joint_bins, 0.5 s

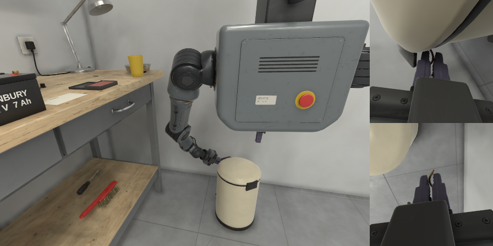R joints 87 22 -125 86 -52 -3 74, 500 -146 489, 6 2 -100, 99 -16 6, 9. L joints 27 14 -40 34 -47 16 -105, 494 72 325, 28 -80 -54, -8 54 -84, 9. Torso joints 131. Base. Camera -579 200 1052, 92 9 -39, 9 -100 -3

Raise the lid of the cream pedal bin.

128 128 128 127 128 128 127 21 100 153 157 225 106 103 122 21 128 128 128 128
